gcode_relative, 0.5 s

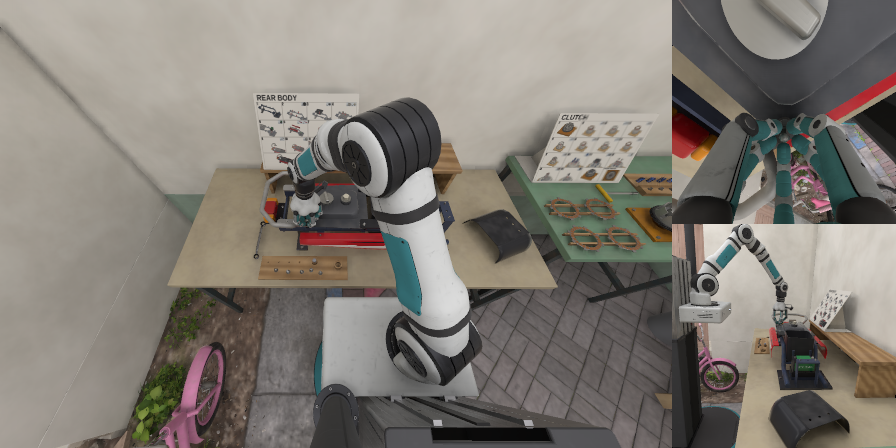R 490 299 193, -3 5 -100, -100 8 4, 19, tips 0 -18 146, 17 -5 146, 10 15 146, -11 14 146, -17 -5 147. Base. Head 0 57. Camera 12 189 906, 54 0 -84, 0 -100 0

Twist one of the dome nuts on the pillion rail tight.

G91 G1 X0.0 Y0.0 Z0.0 A0.0 B0.0 C0.0 S0.0
M100 (thumb) 0.0 2.6 -0.1
M100 (index) -7.1 1.5 0.5
M100 (middle) -4.2 -5.8 0.2
M100 (ring) 3.9 -5.7 0.2
M100 (little) 5.3 1.5 -0.3
